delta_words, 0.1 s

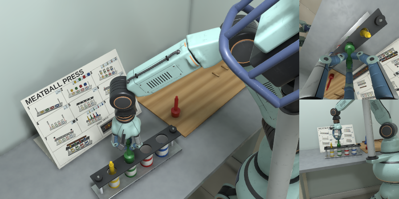R -75 944 685, 2 100 1, -81 1 59, 10, tips 0 -12 146, 12 7 145, -11 7 146. Base. Camera 1128, 0 73 69, 100 0 0

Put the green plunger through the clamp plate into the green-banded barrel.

R down 3 close 10t500512494i484491490m516490490 B500500500
